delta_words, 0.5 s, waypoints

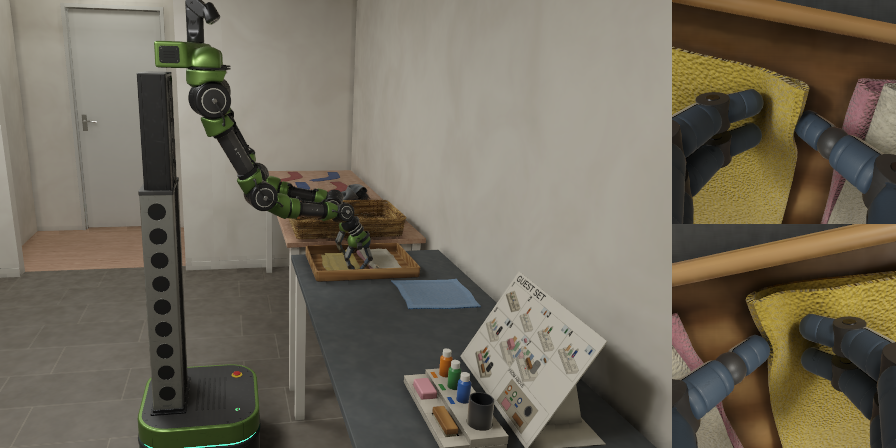R 108 799 2157, -1 100 0, -100 -1 -9, 18, tips 0 -18 144, 12 18 146, -12 18 146. L 76 795 2354, 0 100 1, 97 0 26, 19, tips 0 15 145, 12 -21 146, -12 -21 146. Base. Camera 1632, 1 28 96, 100 -3 0

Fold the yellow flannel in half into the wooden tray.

R right 0 tipaway 0 open 16t500491501i500507501m500507500 L right 0 tipaway 0 open 16t500511501i500496501m500496501 B500500500
